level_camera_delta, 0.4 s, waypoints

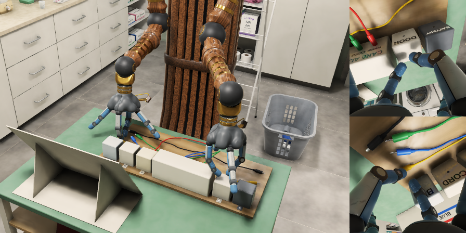R -168 943 1295, -2 96 -28, -25 -28 -93, 14, tips 0 -17 179, 146 0 158, 0 17 179, -143 0 160. L 211 883 1019, 2 98 -20, 100 0 9, 14, tips 0 17 179, 146 0 157, 0 -18 179, -144 0 159. Camera 1854, 3 55 84, 100 -5 0

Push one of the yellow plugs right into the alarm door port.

R504515498500536501491t500504499i499500500m500494499r497500497 L501508501500500500486t500492500i499500501m500509500r498500498
